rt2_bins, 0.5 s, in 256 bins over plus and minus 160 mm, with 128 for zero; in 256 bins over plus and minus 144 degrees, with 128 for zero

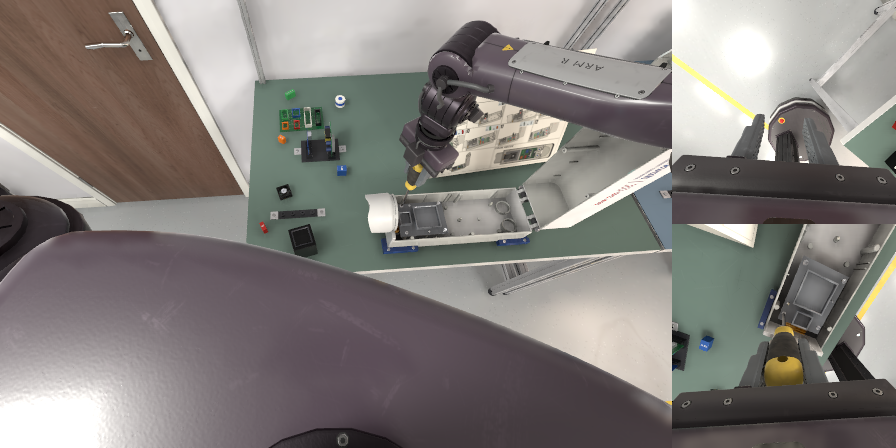R 515 -19 1047, -1 0 -100, -62 -79 0, 31. L 108 539 1054, -1 0 -100, 87 -50 0, 44. Base. Head 20 66. Camera 109 24 1599, 38 14 -91, 34 -94 0

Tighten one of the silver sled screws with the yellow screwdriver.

0 130 129 128 128 128 74 255 128 128 128 128 128 128 154 128 128 128 128 128
